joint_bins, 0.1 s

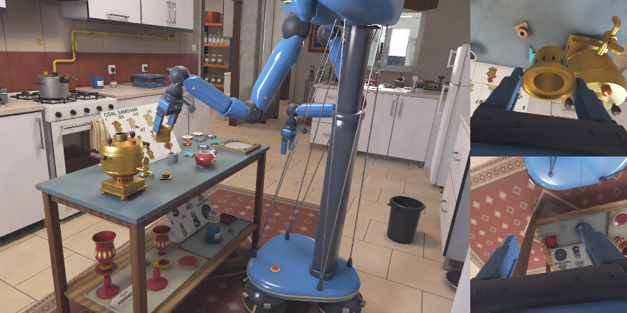R joints -12 -35 118 -1 -81 12, 208 -188 801, 5 0 -100, 0 100 0, 94. L joints 46 19 102 15 -105 -37, 453 539 1012, 36 1 -93, -5 100 0, 75. Torso joints 747. Base. Camera -482 1566 1330, 48 -82 -30, -86 -52 5

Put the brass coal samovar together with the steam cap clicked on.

128 128 128 128 128 128 255 129 139 118 127 129 134 176 128 128 128 128
